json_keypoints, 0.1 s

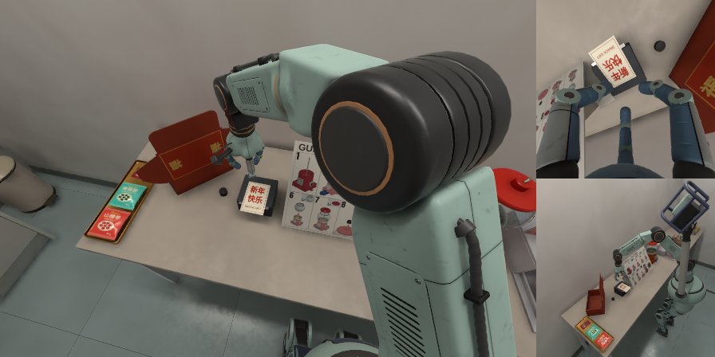R 418 370 207, 1 -1 -100, 86 50 0, 44, tips 0 -30 147, 26 15 146, -26 15 146. Base. Camera 42 226 736, 55 12 -83, 22 -98 0
{"arm": {"points": [417.7, 370.9, 326.6, 390.8, 353.7, 206.7, 445.9, 385.7, 206.6], "thumb": [0.0, -29.8, 146.5], "index": [25.7, 15.1, 146.4], "middle": [-26.0, 14.8, 146.4]}, "base": [0.0, 0.0, 0.000]}

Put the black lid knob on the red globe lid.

{"arm": {"points": [420.5, 410.7, 290.6, 394.1, 394.4, 170.4, 449.2, 426.5, 170.9], "thumb": [0.0, -29.9, 146.5], "index": [25.7, 15.2, 146.4], "middle": [-26.1, 14.8, 146.3]}, "base": [-0.2, 0.0, 0.000]}
